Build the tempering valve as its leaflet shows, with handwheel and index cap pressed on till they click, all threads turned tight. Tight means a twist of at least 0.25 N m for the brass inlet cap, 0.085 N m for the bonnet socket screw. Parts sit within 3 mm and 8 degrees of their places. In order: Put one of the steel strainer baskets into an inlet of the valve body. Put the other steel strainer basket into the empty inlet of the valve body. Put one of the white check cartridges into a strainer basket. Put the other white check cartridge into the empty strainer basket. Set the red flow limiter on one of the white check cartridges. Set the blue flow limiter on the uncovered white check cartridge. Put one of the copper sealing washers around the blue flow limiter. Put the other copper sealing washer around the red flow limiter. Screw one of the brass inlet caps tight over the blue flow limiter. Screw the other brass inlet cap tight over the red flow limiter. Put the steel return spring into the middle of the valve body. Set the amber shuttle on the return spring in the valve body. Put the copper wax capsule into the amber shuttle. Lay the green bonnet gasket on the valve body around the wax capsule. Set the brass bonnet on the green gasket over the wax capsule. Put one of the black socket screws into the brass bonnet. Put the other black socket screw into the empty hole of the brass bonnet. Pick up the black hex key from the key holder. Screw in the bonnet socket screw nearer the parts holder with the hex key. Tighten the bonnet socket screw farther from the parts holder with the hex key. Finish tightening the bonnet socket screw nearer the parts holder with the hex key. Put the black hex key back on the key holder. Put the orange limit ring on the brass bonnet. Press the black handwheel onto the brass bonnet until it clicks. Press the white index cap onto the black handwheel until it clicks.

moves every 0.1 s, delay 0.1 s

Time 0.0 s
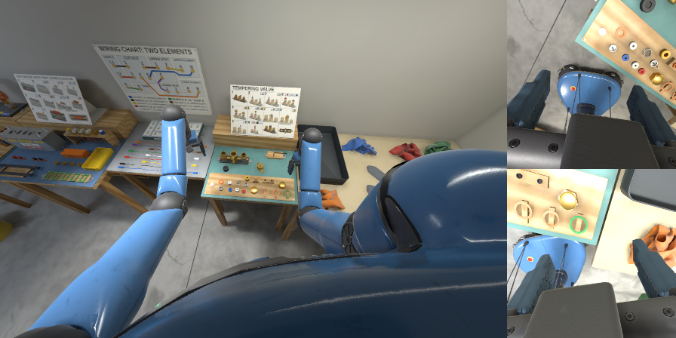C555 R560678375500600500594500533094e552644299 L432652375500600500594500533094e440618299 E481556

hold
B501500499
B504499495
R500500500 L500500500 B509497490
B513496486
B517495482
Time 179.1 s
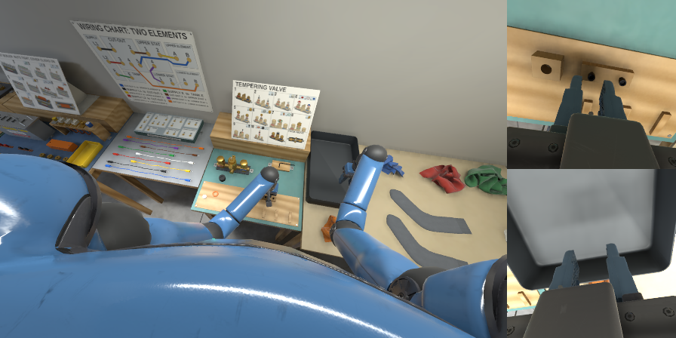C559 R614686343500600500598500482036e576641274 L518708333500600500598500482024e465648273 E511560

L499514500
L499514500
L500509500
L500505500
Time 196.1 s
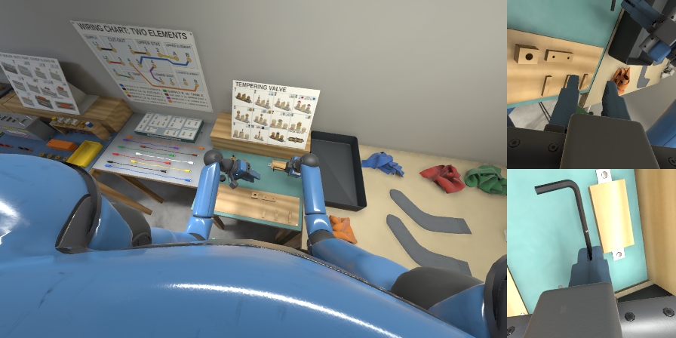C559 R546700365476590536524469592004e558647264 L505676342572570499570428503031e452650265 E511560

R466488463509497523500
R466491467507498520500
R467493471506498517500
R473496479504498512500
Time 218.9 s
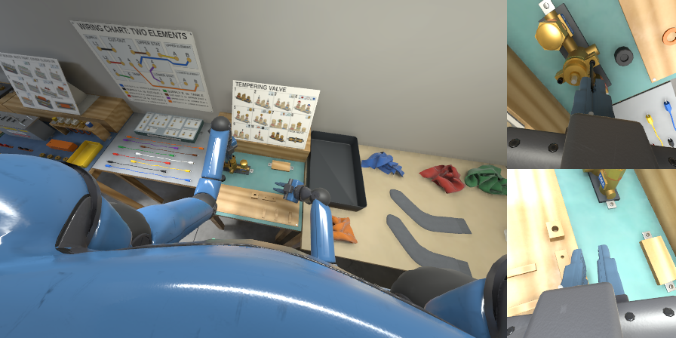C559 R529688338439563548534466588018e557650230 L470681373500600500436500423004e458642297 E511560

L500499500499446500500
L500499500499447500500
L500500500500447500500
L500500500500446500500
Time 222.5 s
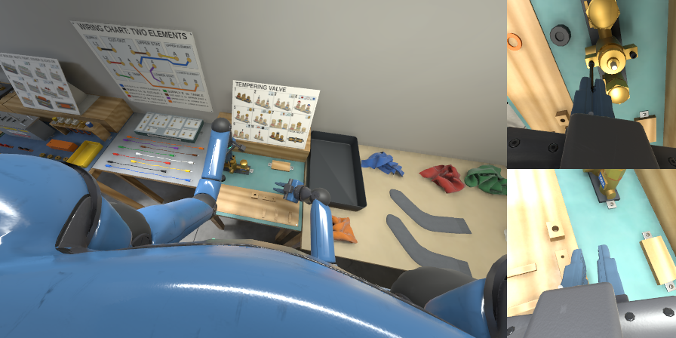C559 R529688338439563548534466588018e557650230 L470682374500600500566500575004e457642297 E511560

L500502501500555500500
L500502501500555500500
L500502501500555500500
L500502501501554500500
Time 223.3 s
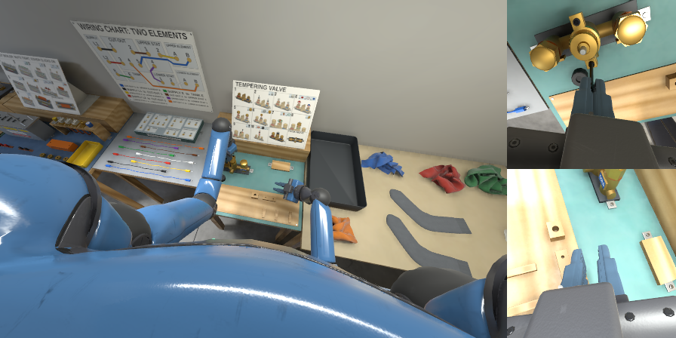C559 R529688338439563548534466588018e557650230 L470683374500600500571500430004e458641297 E511560

L500501501501555500500
L501501500501555500500
L501501500501554500500
L501501500500554499500
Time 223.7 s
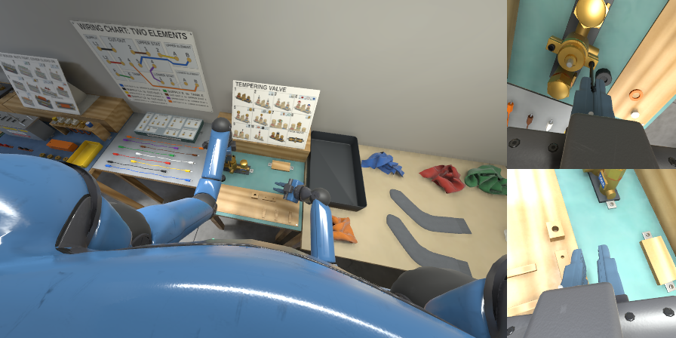C559 R529688338439563548534466588018e557650230 L470683374500600500497500400004e458642297 E511560

L500501501500555499500
L500501500500555499500
L501501500500554500500
L501501500500555500500
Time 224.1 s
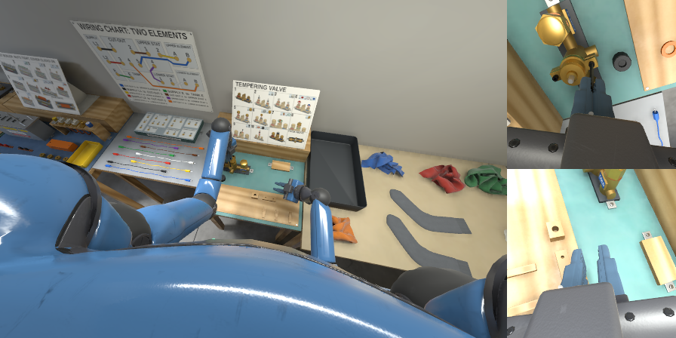C559 R529688338439563548534466588018e557650230 L470683374500600500419500441004e458642297 E511560

L500501500500551500500
L500499500500532499500
L500497500
L500495500
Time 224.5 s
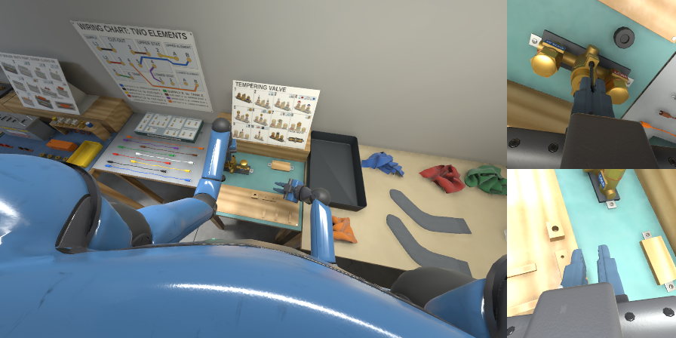C559 R529688338439563548534466588018e557650230 L470683374500600500400500496004e457642297 E511560

L500495500500496500500
L500497500500478500500
L500499500500458500500
L500500500500448500500
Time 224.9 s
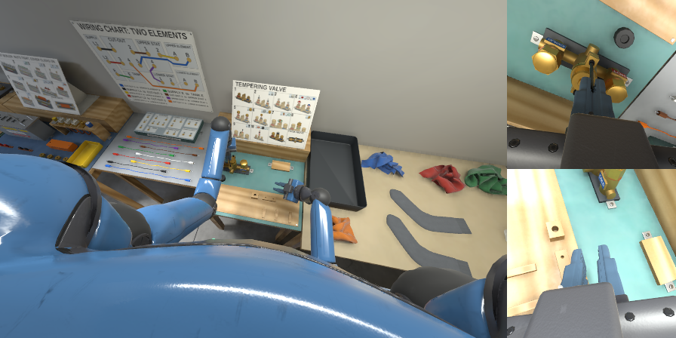C559 R529688338439563548534466588018e557650230 L470681374500600500404500474004e457641297 E511560

L500500500500446500500
L500500499500446500500
L500500499500446500500
L500499500499447500500
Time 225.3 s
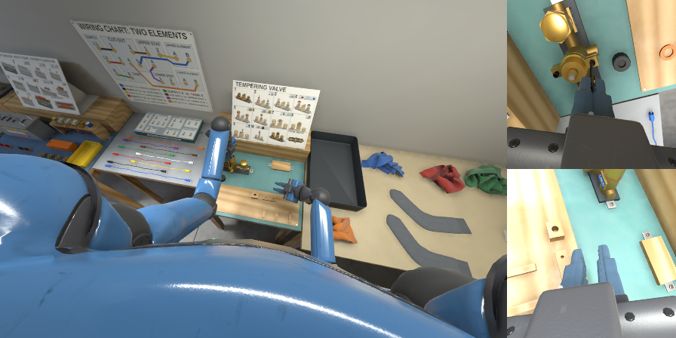C559 R529688338439563548534466588018e557650230 L470681374500600500445500417004e458642297 E511560

L500499500499447500500
L500500500500446500500
L500500500500446500500
L500500500500447500500
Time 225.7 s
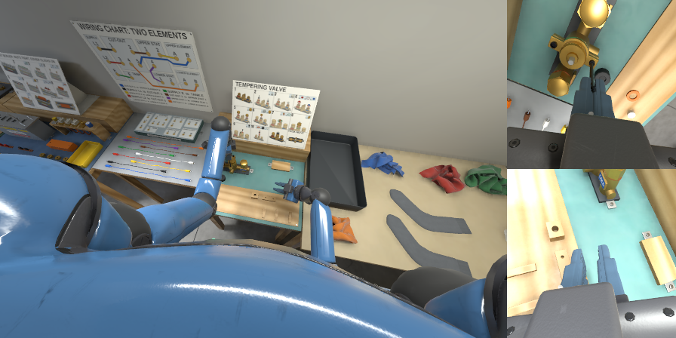C559 R529688338439563548534466588018e557650230 L470681374500600500522500403004e458641297 E511560

L500500499500447500500
L500500499500446500500
L500499500500446500500
L500499500500447500500
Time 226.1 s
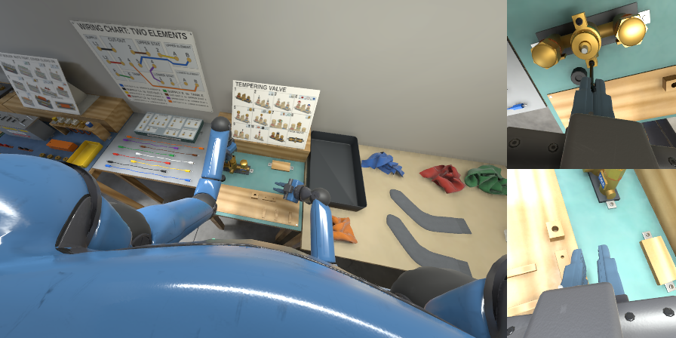C559 R529688338439563548534466588018e557650230 L470681374500600500586500449004e458642297 E511560

L500500500500446500500
L500500500500446500500
L500500500500446500500
L500499500500447500500
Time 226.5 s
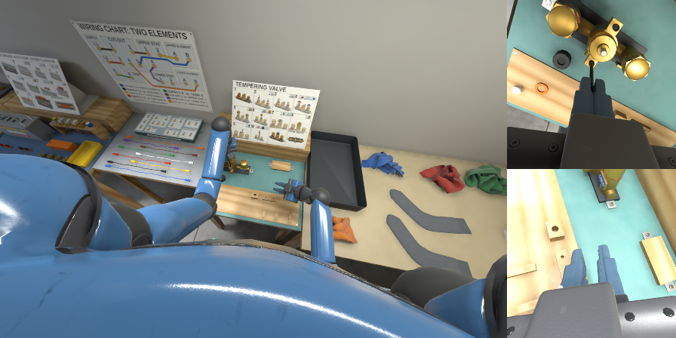C559 R529688338439563548534466588018e557650230 L470681374500600500596500528004e458641297 E511560

L500499500500447500500
L500500500500446500500
L500500499500446500500
L500499500500446500500
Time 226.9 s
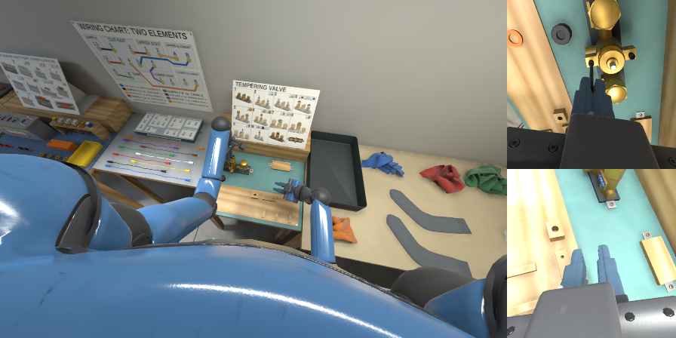C559 R529688338439563548534466588018e557650230 L470681374500600500536500593004e458641297 E511560

L500499500500446500500
L500500500500446500500
L500501499501450500500
L500503499501469500500
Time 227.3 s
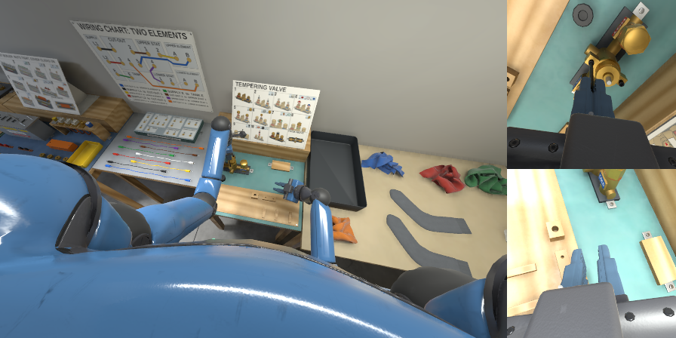C559 R529688338439563548534466588018e557650230 L470681374500600500457500590004e458641297 E511560

L500504500
L500504500
L500503500500500500500
L500502500
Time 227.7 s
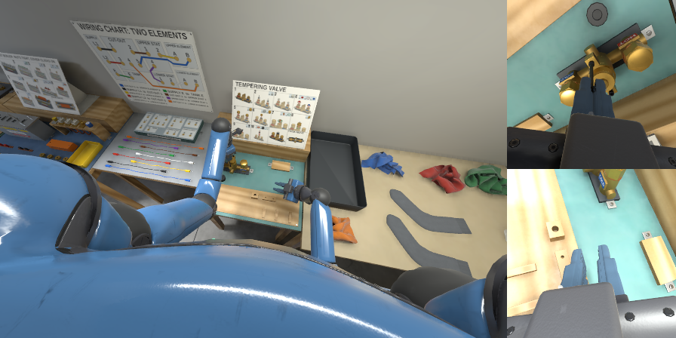C559 R529688338439563548534466588018e557650230 L470683374500600500442500581004e457642296 E511560

hold
hold
L500502500500522500500
L500502500500545500500
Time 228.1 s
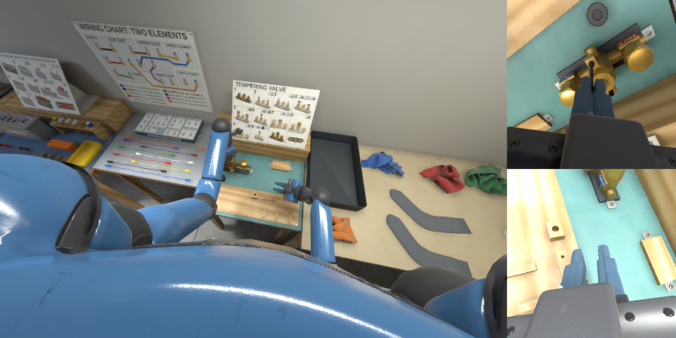C559 R529688338439563548534466588018e557650230 L470683374500600500445500584004e457642297 E511560

L500502500500554500500
L500502500500555500500
L500502500500554500500
L500502500500554500500
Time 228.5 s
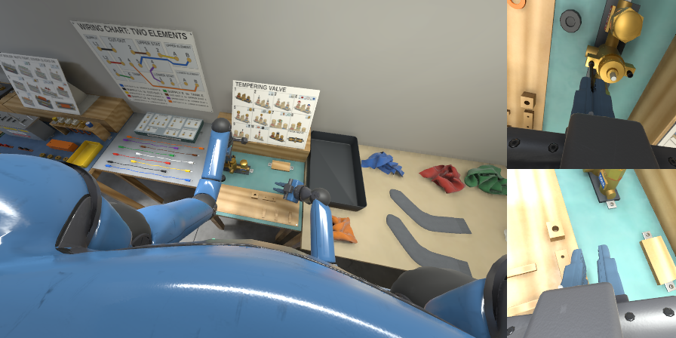C559 R529688338439563548534466588018e557650230 L470683374500600500521500598004e457642297 E511560

L500502501500555500500
L500502501500555500500
L500502501500555500500
L500502501500555500500
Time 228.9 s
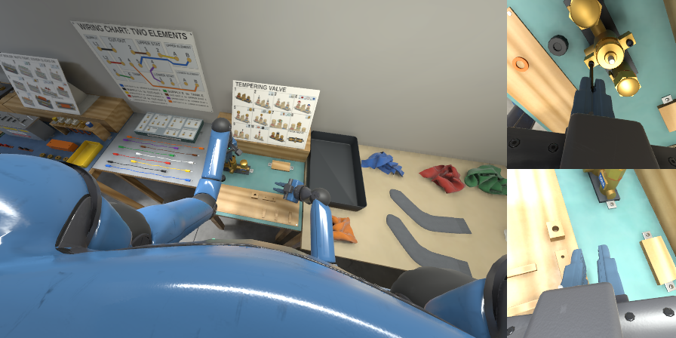C559 R529688338439563548534466588018e557650230 L470683374500600500586500552004e458642297 E511560

L500502501500554500500
L500502501501554500500
L500502501501555500500
L500502501501555500500
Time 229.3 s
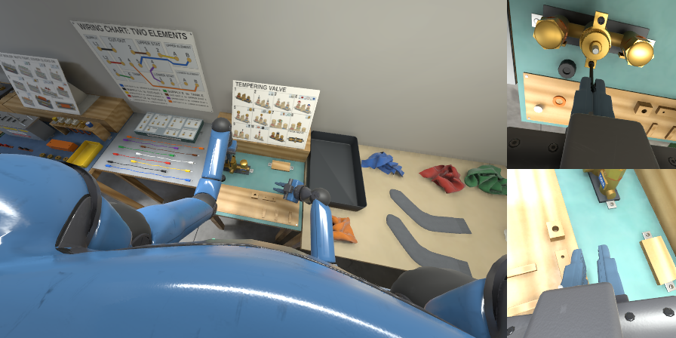C559 R529688338439563548534466588018e557650230 L470683374500600500593500464004e458642297 E511560

L500502501500555500500
L500501501500554500500
L500501501500554499500
L500501501501555499500
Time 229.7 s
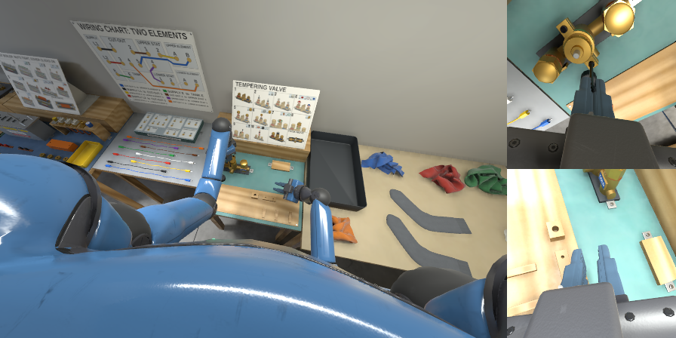C559 R529688338439563548534466588018e557650230 L470683374500600499547500412004e458641297 E511560

L500501500501555500500
L501501500501555500500
L501501500500554500500
L501501501500554500500
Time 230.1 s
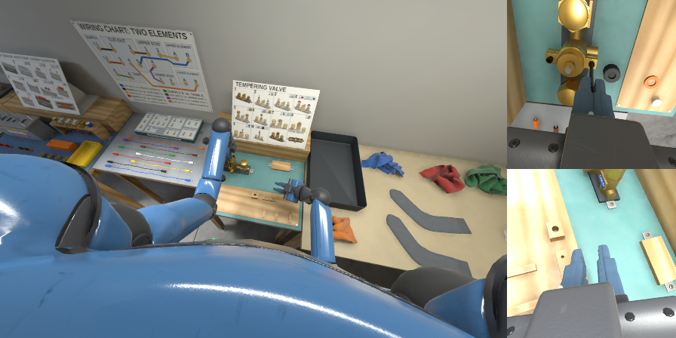C559 R529688338439563548534466588018e557650230 L470683374500600500467500405004e458642297 E511560

L500501500500555499500
L500501500500555499500
L500501500500554500500
L501501500500550500500
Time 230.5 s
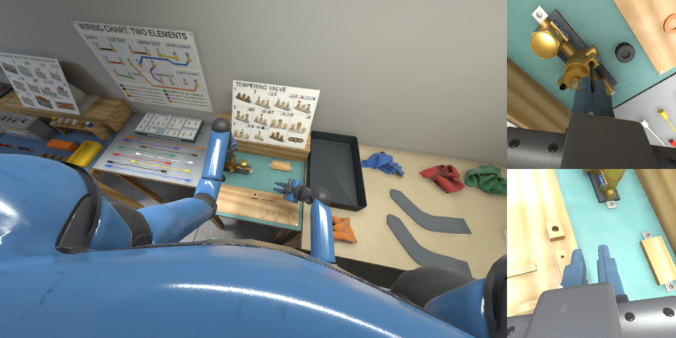C559 R529688338439563548534466588018e557650230 L470683374500600500405500469004e458642297 E511560

L500501500500531500500
L500501500500512499500
hold
L500501500500500500500
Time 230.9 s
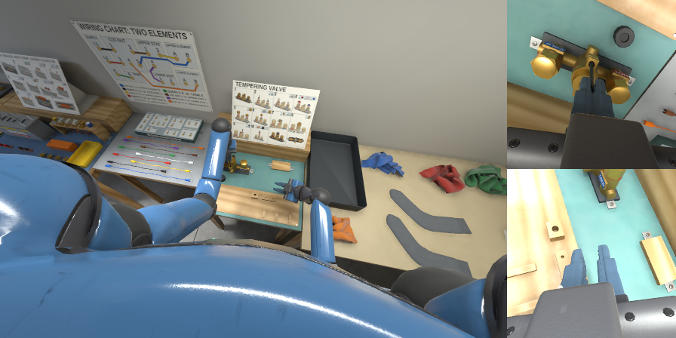C559 R529688338439563548534466588018e557650230 L470683374500600500400500496004e457642297 E511560

hold
L500501500500499500500
L500500500500495500500
L500499500500492500500
L500496500500494500500
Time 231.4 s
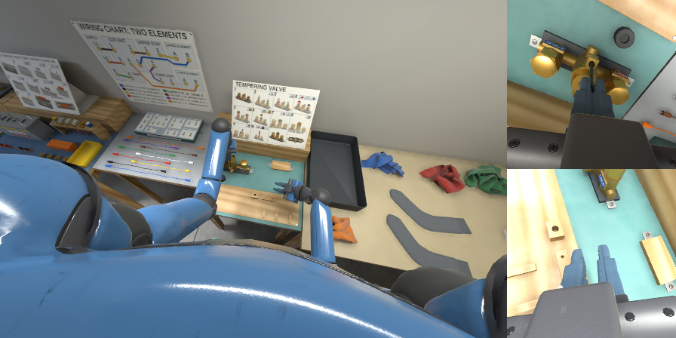C559 R529688338439563548534466588018e557650230 L470683374500600500400500490004e458642297 E511560

L500493500500494500500
L501491500500480500500
L501490500500463500500
L502491500500454500500
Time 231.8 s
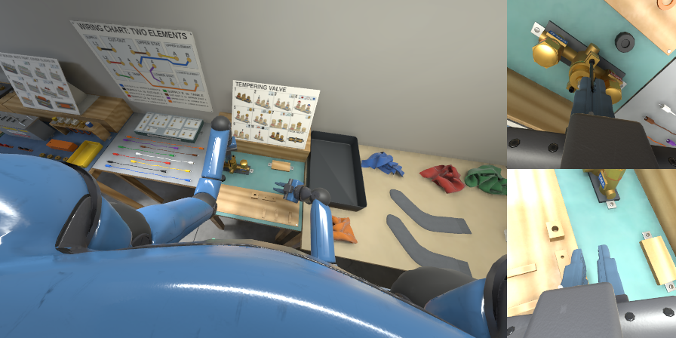C559 R529688338439563548534466588018e557650230 L470679374500600500408500460004e458641297 E511560

L505493502500451500500
L507496502500450500500
L508498502500449500500
L509499503500449500500
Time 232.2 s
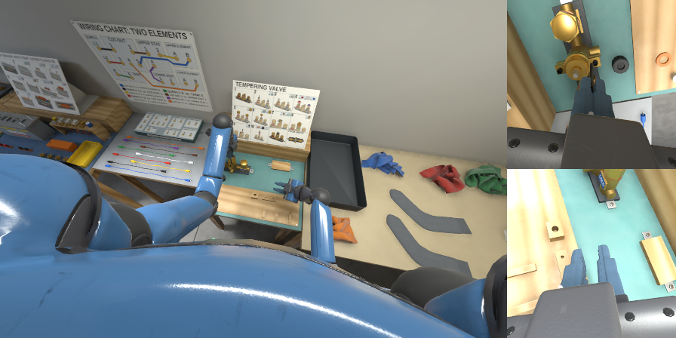C559 R529688338439563548534466588018e557650230 L472677374500600500461500408004e459640299 E511560

L509499503500450500500
L508499504500450500500
L507500504500450500500
L506500505500450499500
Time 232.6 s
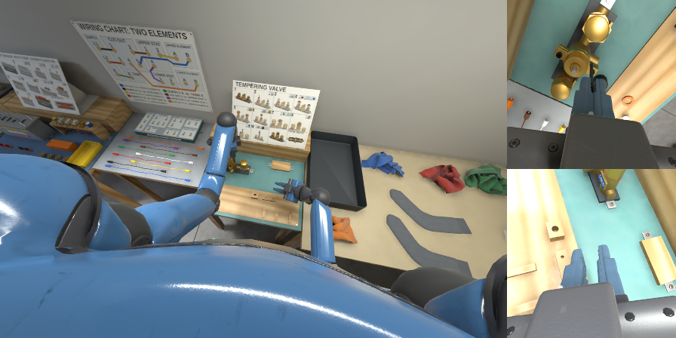C559 R529688338439563548534466588018e557650230 L476677376500600500527500404004e460640300 E511560

L505500507500450499500
L504499508500449500500
L503499508500449500500
L502500508500450500500
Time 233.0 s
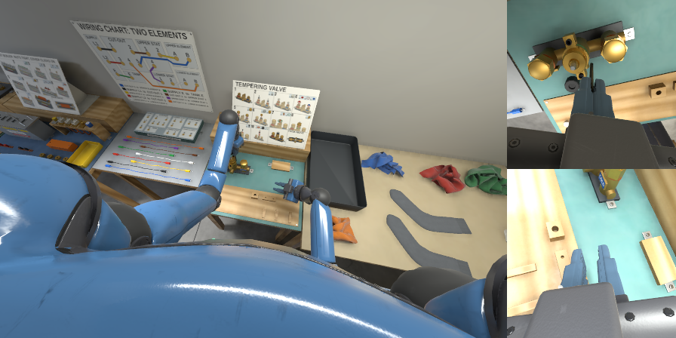C559 R529688338439563548534466588018e557650230 L478677379500600500586500449004e461638303 E511560

L502500508500450500500
L501499508500450500500
L500499509500450500500
L498499509501450500500
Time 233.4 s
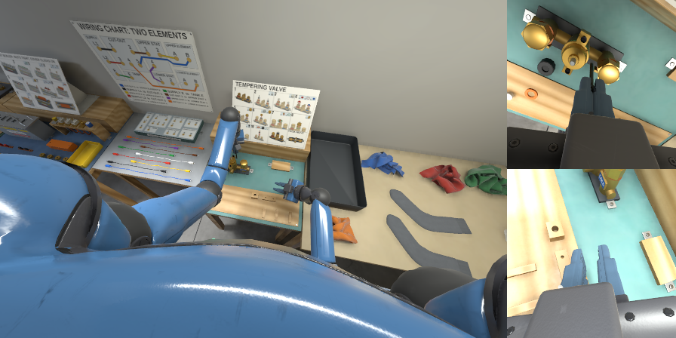C559 R529688338439563548534466588018e557650230 L478677383500600500595500531004e462635307 E511560

L496500507501449500500
L495500507500449500500
L494500507500450500500
L493499507500450500500
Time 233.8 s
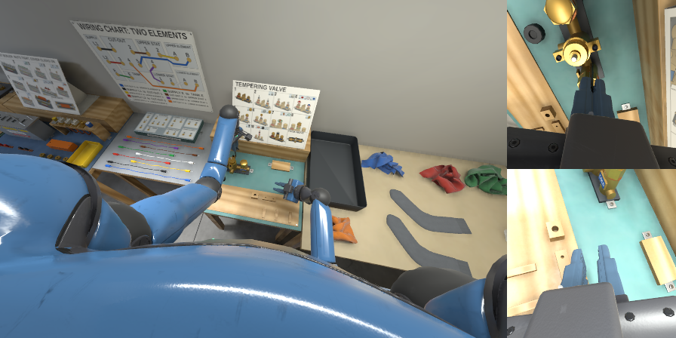C559 R529688338439563548534466588018e557650230 L477677386500600500554500584004e462634309 E511560

L493500506500450500500
L493499506501453500500
L494499506501459500500
L496499503500475500500
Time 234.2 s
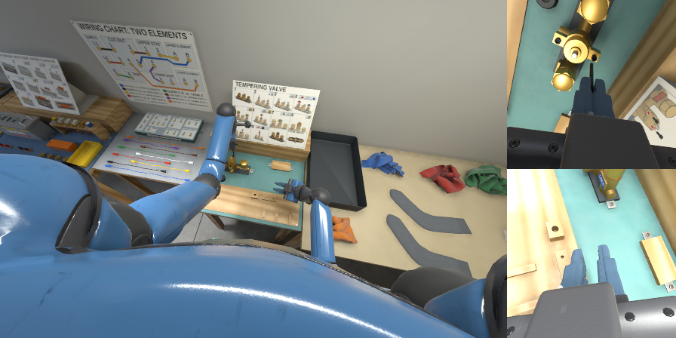C559 R529688338439563548534466588018e557650230 L474677389500600500485500599004e461633311 E511560

L498500501500491500500
hold
hold
L500504499500499500500
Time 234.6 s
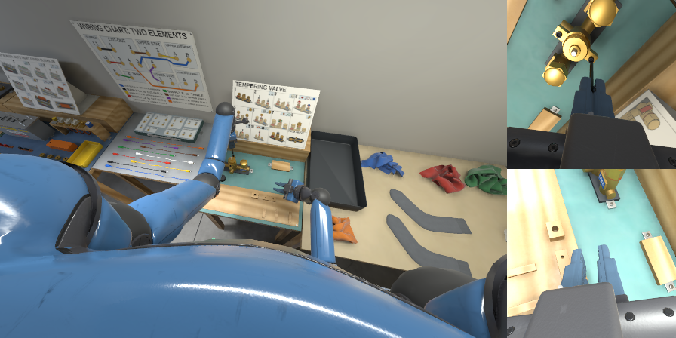C559 R529688338439563548534466588018e557650230 L473677390500600500470500595004e460632312 E511560

L500508499
L500508499
L500506499
L500504500
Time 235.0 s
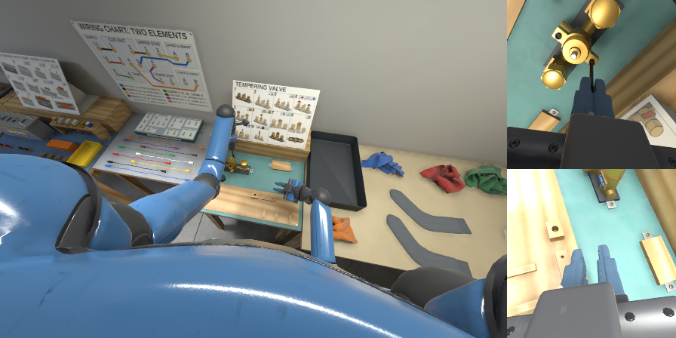C559 R529688338439563548534466588018e557650230 L473680390500600500469500595004e460633311 E511560

L500503500
L500503500
L500503500
L500502500
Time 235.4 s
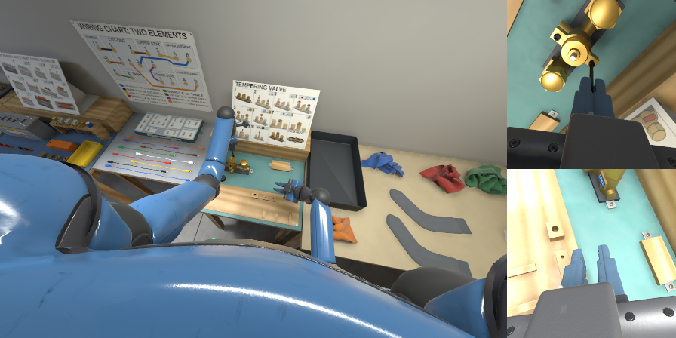C559 R529688338439563548534466588018e557650230 L473682390500600500469500595004e460633311 E511560

hold
hold
L500502500500523500500
L500502500500546500500
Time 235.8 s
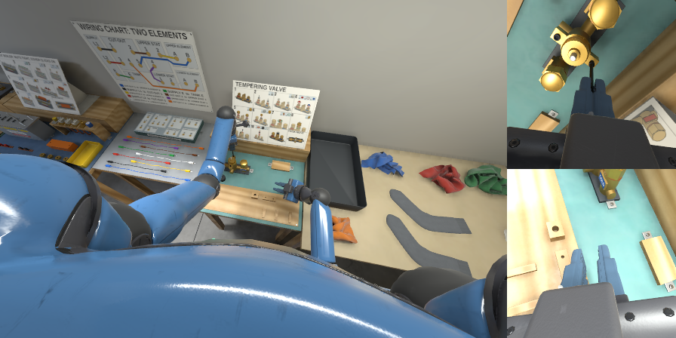C559 R529688338439563548534466588018e557650230 L473682390500600500474500596004e460633312 E511560

L500502500500554500500
L500501500500555500500
L500501500500555500500
L500501500500555500500
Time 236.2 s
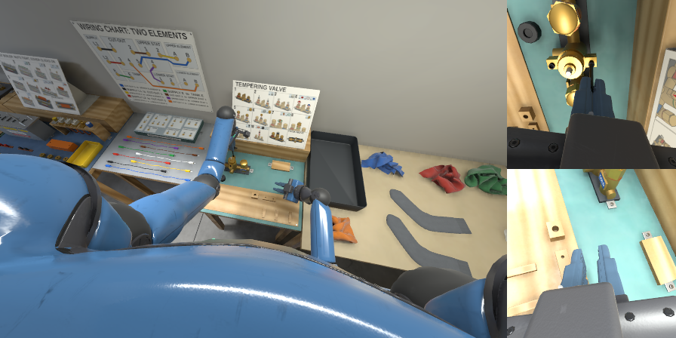C559 R529688338439563548534466588018e557650230 L473682390500600500551500586004e460633311 E511560

L500501500500556500500
L500501500500556500500
L500501500500555500500
L500501500500555500500
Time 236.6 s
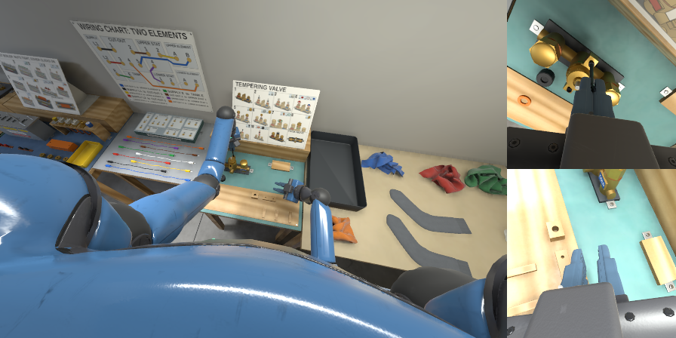C559 R529688338439563548534466588018e557650230 L473682390500600500600500509004e460633311 E511560

L501501500500555500500
L501501500500555500500
L501501500500555500500
L501501500500556500500
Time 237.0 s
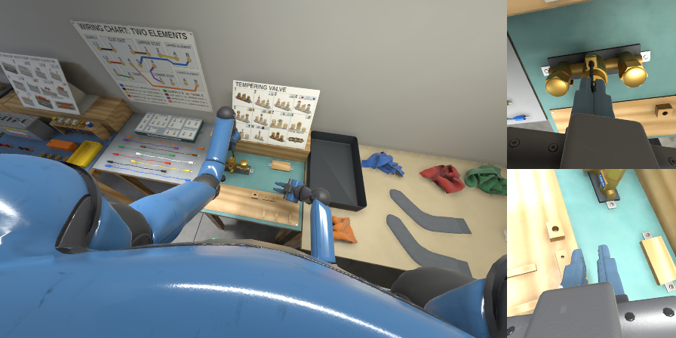C559 R529688338439563548534466588018e557650230 L473682390500600500574500433004e460633311 E511560

L501501500500556500500
L501501500500555499500
L501501500500555499500
L501501500500556499500
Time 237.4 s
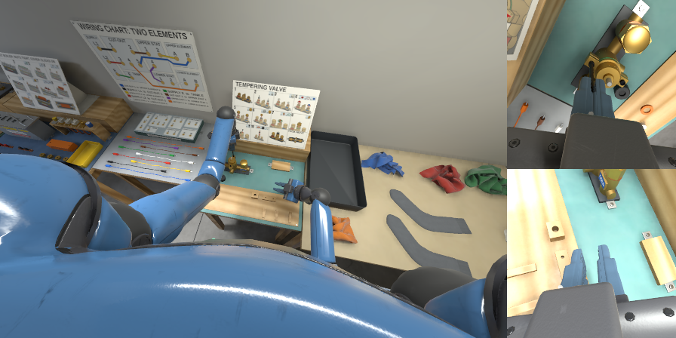C559 R529688338439563548534466588018e557650230 L473682390500600500511500401004e460633311 E511560

L501501500500555500500
L501501500500555500500
L501501500499556500500
L501501500499556499500
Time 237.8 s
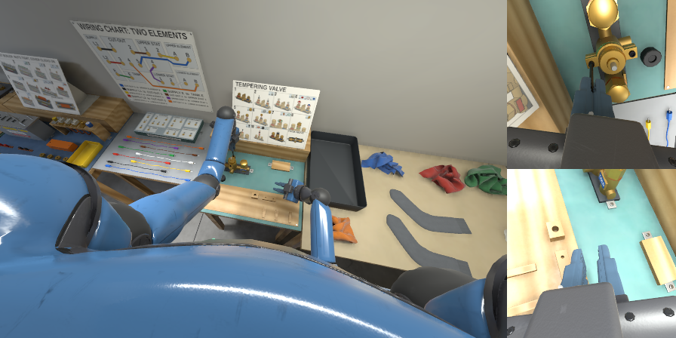C559 R529688338439563548534466588018e557650230 L473682390499600500433500425004e460633311 E511560

L501501499500555499500
L501501499500551499500
L501499499500532500500
L501497499
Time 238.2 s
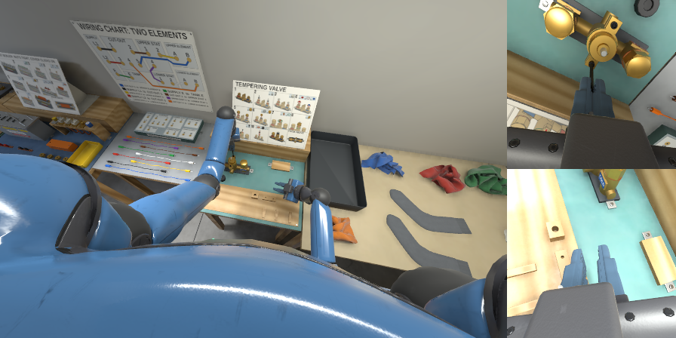C559 R529688338439563548534466588018e557650230 L473682390500600501400500493004e460633311 E511560

L501495500
L501494500499496499500
L500496500500477499500
L499499500500457500500
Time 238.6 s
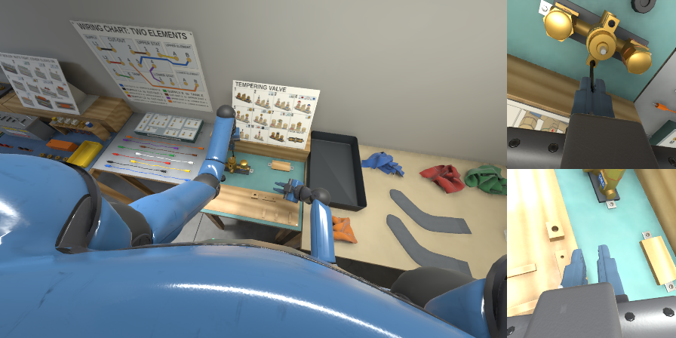C559 R529688338439563548534466588018e557650230 L473680390500600500401500490004e460633311 E511560

L500500500500449500500
L500500500500447500500
L500500500500446500500
L500499499500446500500
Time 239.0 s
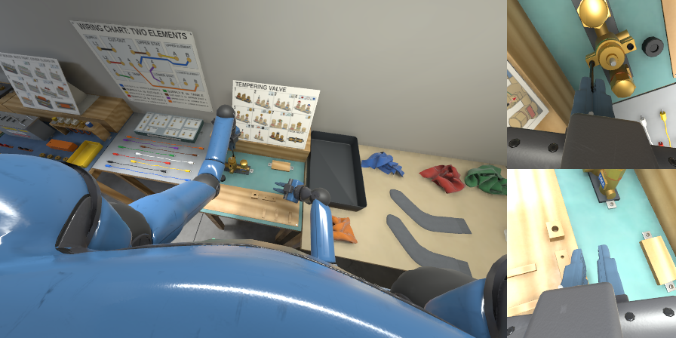C559 R529688338439563548534466588018e557650230 L473680390500600500436500423004e460633311 E511560

L500499499500447500500
L500500500500447500500
L500500500500446500500
L500499500500446500500
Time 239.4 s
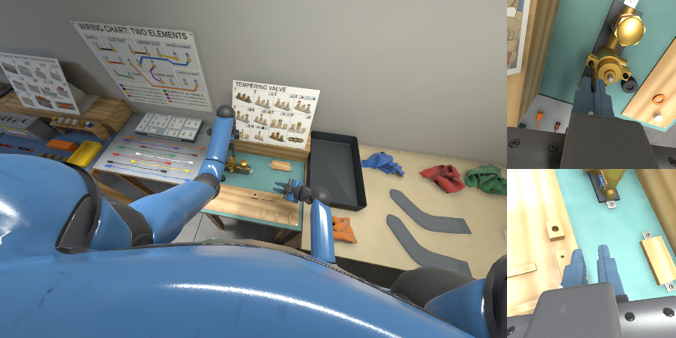C559 R529688338439563548534466588018e557650230 L473680390500600500522500403004e460633312 E511560

L500500500500447500500
L500500500500447500500
L500499500500446500500
L500499500500446500500
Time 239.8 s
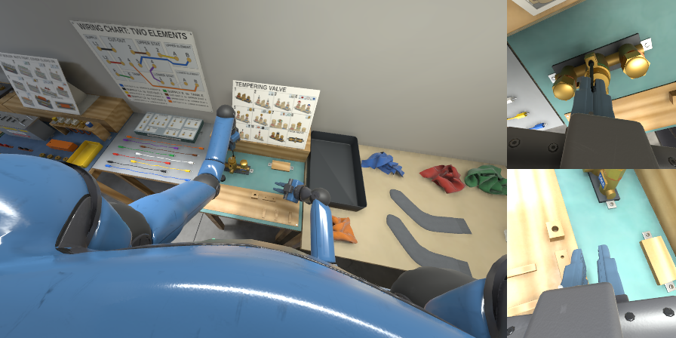C559 R529688338439563548534466588018e557650230 L473680390500600500586500449004e460633312 E511560

L500500500500446500500
L500500499500446500500
L500499500500446500500
L500500500500447500500
